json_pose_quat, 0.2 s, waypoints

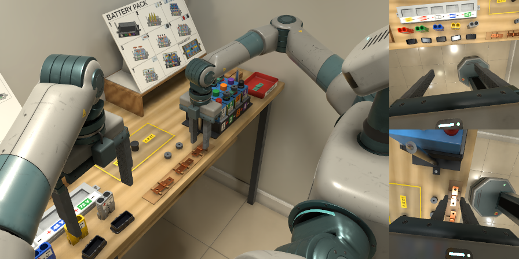R 533 -205 48, 0 0 -100, -100 8 0, 38. L 451 288 292, 0 0 -100, 0 -100 0, 128. Base. Camera 81 565 803, 41 -67 -62, -85 -53 0
{"right": {"position": [0.533, -0.205, 0.048], "rotation": [0.001, 0.678, -0.735, 0.001], "gripper": 0.038}, "left": {"position": [0.451, 0.288, 0.292], "rotation": [0.001, 1.000, 0.000, -0.001], "gripper": 0.128}, "base": [0.000, 0.000, 0.000]}

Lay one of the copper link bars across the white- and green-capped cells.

{"right": {"position": [0.533, -0.207, 0.031], "rotation": [0.002, 0.681, -0.732, 0.000]}, "left": {"position": [0.451, 0.287, 0.292]}}
